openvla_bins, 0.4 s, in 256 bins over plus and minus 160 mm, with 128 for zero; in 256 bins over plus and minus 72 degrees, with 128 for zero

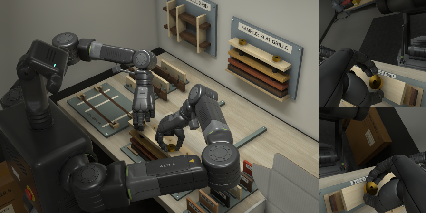R 38 133 1538, 6 80 60, -99 -4 15, 22, tips 15 29 124, 24 64 125, 6 67 125, -10 40 63, -21 39 56. L -67 57 1649, 5 79 61, 10 -61 79, 36, tips 16 -21 124, 24 -72 125, 6 -72 126, -10 -40 64, -22 -40 57. Base. Camera 2040, -6 -79 -61

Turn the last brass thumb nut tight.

128 128 128 132 188 172 17 128 128 128 128 128 128 128 127 127 128 128 126 128 128 127 128 128 127 124 69 83 96 128 128 128 128 128 128 128 128 128 128 128 128 128 128 128 128 128 128
